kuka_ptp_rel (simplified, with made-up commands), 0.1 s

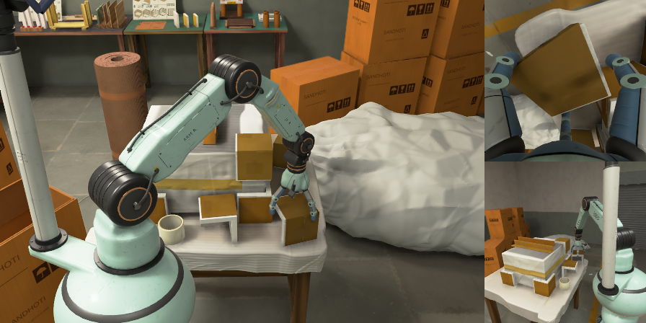R joints 26 51 88 4 36 -99, 497 -245 -29, 0 0 -100, 33 95 0, 138, tips 0 -81 146, 65 37 147, -65 39 147. Torso joints 313. Base. Camera -614 -577 884, 76 36 -54, 42 -91 -1

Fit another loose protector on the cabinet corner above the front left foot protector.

GRIP(110.1)
SET_thumb({thumb_x 0.0, thumb_y 3.9, thumb_z 1.2})
SET_index({index_x -5.6, index_y -3.6, index_z 0.9})
SET_middle({middle_x 5.2, middle_y -3.0, middle_z 0.8})
